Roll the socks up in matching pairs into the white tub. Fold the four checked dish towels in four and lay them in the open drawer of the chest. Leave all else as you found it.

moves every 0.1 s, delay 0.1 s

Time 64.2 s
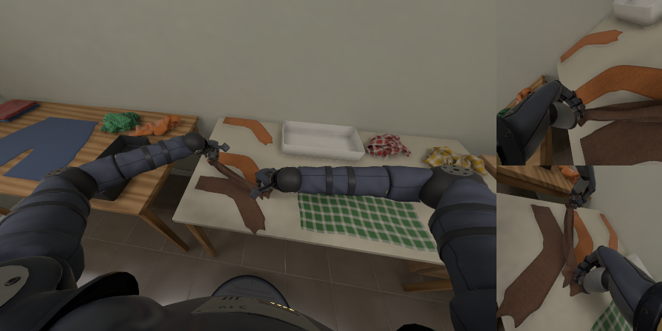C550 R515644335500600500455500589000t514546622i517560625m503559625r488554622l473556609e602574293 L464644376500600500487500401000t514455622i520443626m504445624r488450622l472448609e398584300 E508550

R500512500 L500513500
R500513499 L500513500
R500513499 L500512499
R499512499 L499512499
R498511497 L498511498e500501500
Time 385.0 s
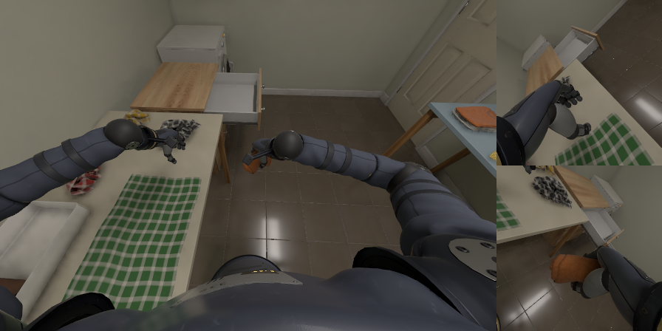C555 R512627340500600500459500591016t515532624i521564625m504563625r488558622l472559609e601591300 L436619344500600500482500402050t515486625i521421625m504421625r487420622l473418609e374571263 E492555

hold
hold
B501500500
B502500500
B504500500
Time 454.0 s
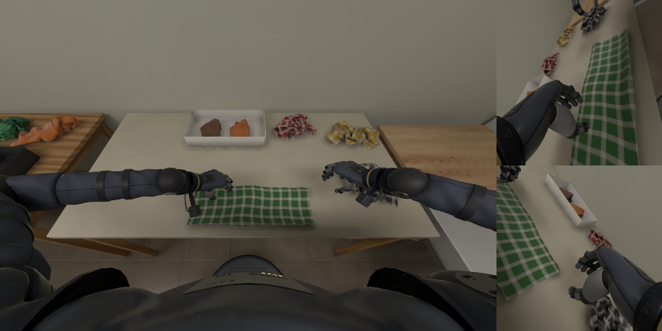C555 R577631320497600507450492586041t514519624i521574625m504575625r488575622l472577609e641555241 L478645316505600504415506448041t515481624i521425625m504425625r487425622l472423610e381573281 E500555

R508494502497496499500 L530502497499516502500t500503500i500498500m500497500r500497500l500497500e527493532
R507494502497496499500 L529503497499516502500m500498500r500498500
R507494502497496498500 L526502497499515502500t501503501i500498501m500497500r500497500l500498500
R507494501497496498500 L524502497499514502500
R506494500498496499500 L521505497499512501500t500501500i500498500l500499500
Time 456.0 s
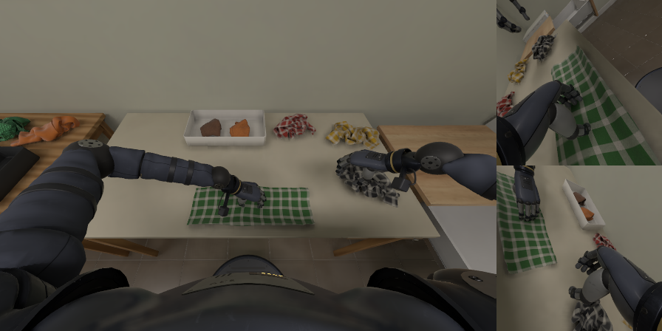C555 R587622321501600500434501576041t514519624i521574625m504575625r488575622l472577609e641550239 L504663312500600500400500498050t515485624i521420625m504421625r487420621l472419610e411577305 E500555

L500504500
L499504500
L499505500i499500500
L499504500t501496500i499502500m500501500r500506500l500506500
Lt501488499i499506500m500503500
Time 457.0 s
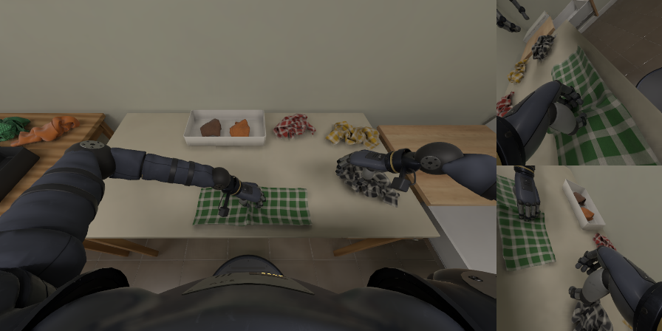C555 R587623321501600500434501576041t514519624i521574625m504575625r488575622l472577609e641550239 L505664312501600500400501498017t516463620i521433624m504430624r487429622l472427610e411578305 E500555

Lt499505502r500505500l500505500
Lt499505502i500500501m500501501r500503500l500503500
Lt499507502i500498501m500500501r500499500l500499500
L498504500i500497501m500498501r501500500l501500500
Lt500498500i500499500m500500501r500501500l501501500
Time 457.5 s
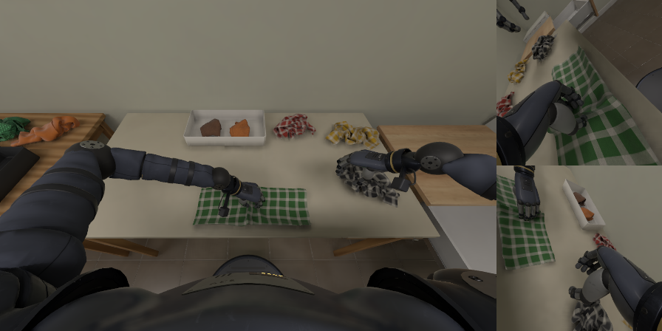C555 R587623321501600500434501576041t514519624i521574625m504575625r488575622l472577609e641550239 L505664312501600500400501498023t515470623i521433624m504431624r487433622l472431610e411578305 E500555

Lt501490498i500503500m500502500
Lt502481494i500509498m500505499
Lt502479493i500511498m500506499r500501500
L498503500t501487495i500508498r500502500l500502500
Lt501489496i500507498m500505499r500503500l500503500
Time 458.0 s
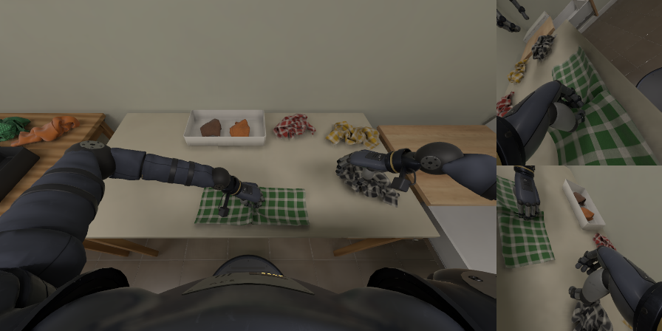C555 R587623321501600500434501576041t514519624i521574625m504575625r488575622l472577609e641550239 L505664312501600500400501498006t516457620i521438624m504434624r487435622l473433610e411578305 E500555

L499504500t501492497i500507498r500503500
Lt502487494i500510497m500504499l500502500
Lt502487495r500502500l500502500
Lt503479489i499515495m500506498
L499503499t504476488i499517495m500507498
Lt504476487i499518494m500508498r500502500l500501500
Lt504475486l500502500
Lt504474486i499519493m501509497r500503500l500503500
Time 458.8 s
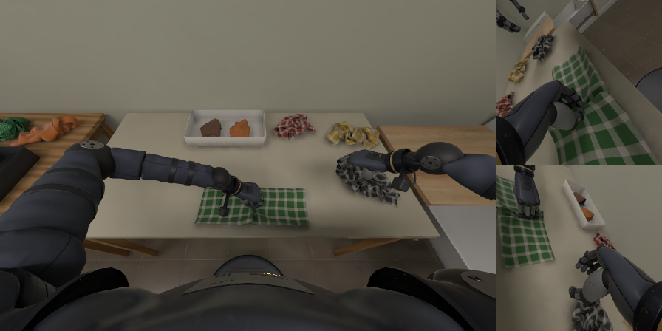C555 R587622321501600500434501576041t514519624i521574625m504575625r488575622l472577609e641550239 L505664312501600500400501498002t516455620i521438624m504438624r487439622l473437610e411578305 E500555

Lt504474485
Li499520493
Lt504473485m500510496r500502500l500501500
hold
Li498521492l500501500
Lt504472484m501510496r500502499l500501500
Ll500501500
hold
Lr500502500l500501500
Lm500511496
L499499500500500500500
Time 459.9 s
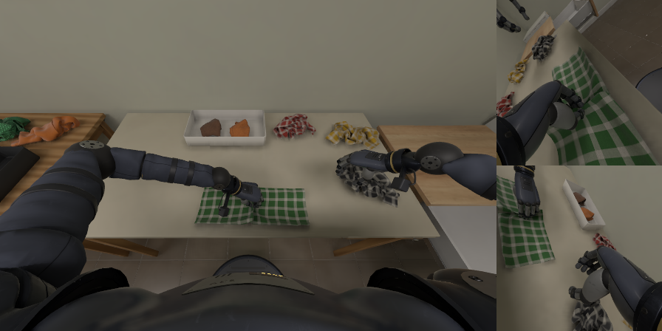C555 R587622322501600500434501576041t514519624i521574625m504575625r488575622l472577609e641550239 L505664312501600500400501498001t515455621i520439625m504439625r487443622l473442610e411578305 E500555

L499496500i500522491
L499493501500500501500
L499488501t505472483l500501500
L499483500
L499480500
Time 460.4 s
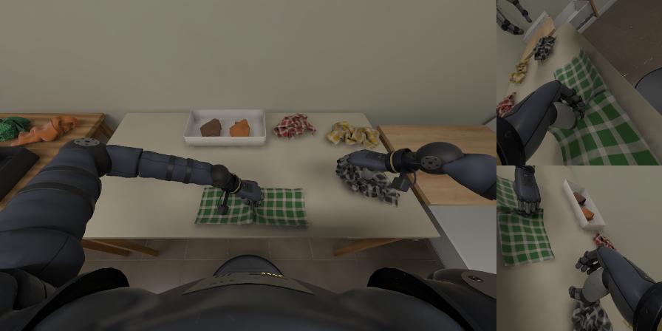C555 R587622321501600500434501576041t514519624i521574625m504575625r488575622l472577609e641550239 L504659312500600500400500498000t516454621i522439625m504440625r487444622l472443610e410576305 E500555

L499479500
L500477501
L500476500
L500476500
L500477499e499483503
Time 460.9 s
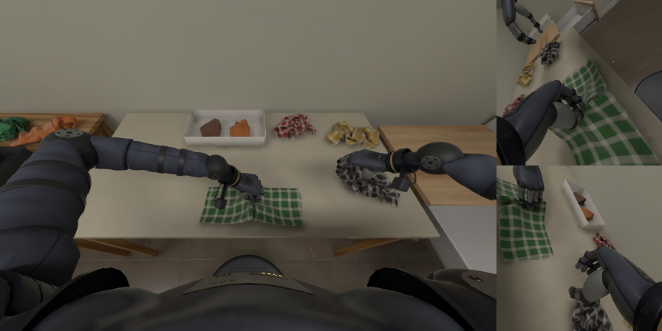C555 R587623321501600500434501576041t514519624i521574625m504575625r488575622l472577609e641550239 L504647313500600500400500498000t516454621i522439625m504440625r487444622l472443610e407569305 E500555

L501478500e499483503
L501480500e499486502
L500483500e499489501
L499485500e498492500
L500486500e499494500
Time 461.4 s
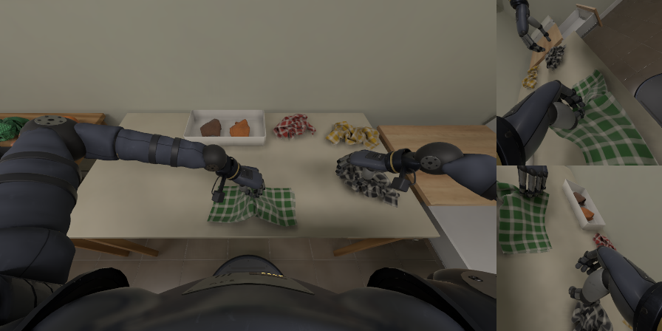C555 R587623321501600500434501576041t514519624i521574625m504575625r488575622l472577609e641550239 L504637312500600500400500498000t516454621i522439625m504440625r487444622l472443610e406562306 E500555

L500490500
hold
L500499500
hold
hold
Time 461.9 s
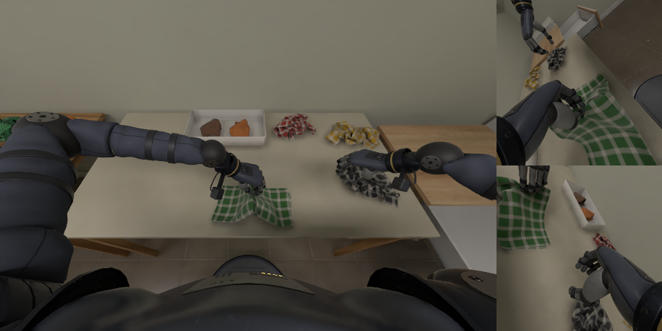C555 R587622321501600500434501576041t514519624i521574625m504575625r488575622l472577609e641550239 L504633313500600500400500498000t516454621i522439625m504440625r487444622l472443610e405560306 E500555

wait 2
L500494500
L500489501
L500485502
L500484503
L500482503
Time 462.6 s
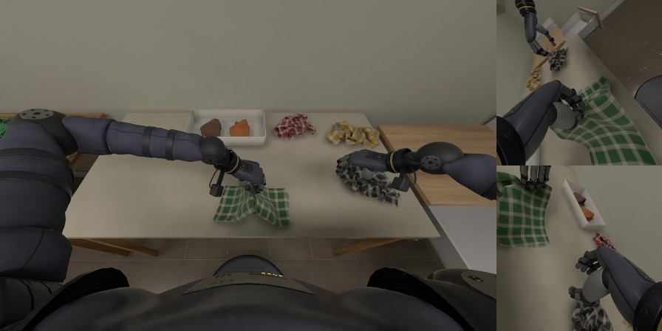C555 R587622321501600500434501576041t514519624i521574625m504575625r488575622l472577609e641550239 L504629313500600500400500498000t516454621i522439625m504440625r487444622l472443610e405557306 E500555

L500480503
L500477503499499500500
L500476504
L500475504500499500500
L500476503e498484499
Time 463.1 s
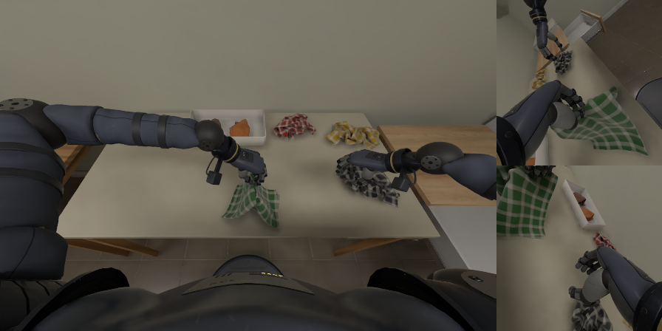C555 R587622321501600500434501576041t514519624i521574625m504575625r488575622l472577609e641550239 L504618315500600499400500497000t516454621i522439625m504440625r487444622l472443610e403552306 E500555

L500477503
L500479503500499500500
L500481503
L500483503
L500485503
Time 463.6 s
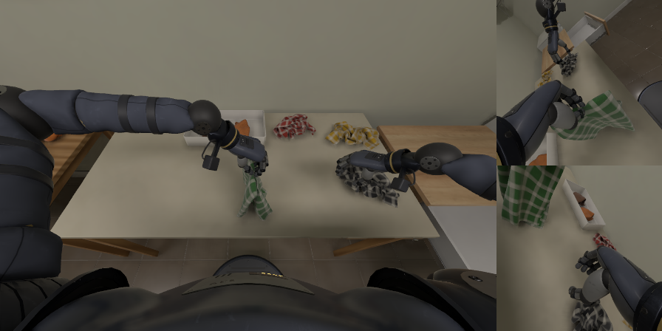C555 R587623321501600500434501576041t514519624i521574625m504575625r488575622l472577609e641550239 L504606317500600500400500496000t516454621i522439625m504440625r487444622l472443610e403546305 E500555

L500487502
L500492500
hold
hold
hold
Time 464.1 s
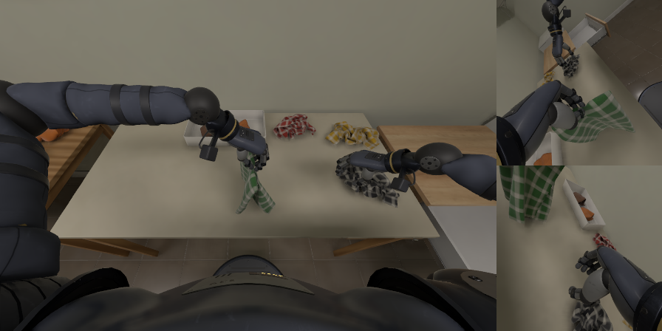C555 R587623321501600500434501576041t514519624i521574625m504575625r488575622l472577609e641550239 L504601317500600500400500496000t516454621i522439625m504440625r487444622l472443610e402543305 E500555

hold
L500500500
hold
L499500500500499500500
R499498499 L495499502500496500500
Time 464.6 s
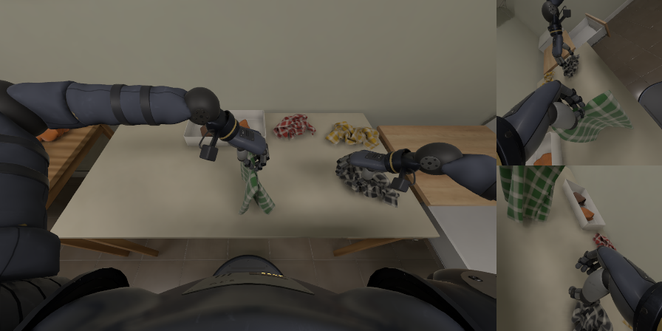C555 R587623321501600500434501576041t514519624i521574625m504575625r488575622l472577609e641550239 L504601317500600500400500496000t516454621i522439625m504440625r487444622l472443610e402543305 E500555

R499496497500501500500 L490498503500494500500
R499495497 L488497503500493500500
R498496497500501500500 L488497503500493500500
R499496497 L489498504500493500500e489494492
R499496497500501500500 L489498504500492500500
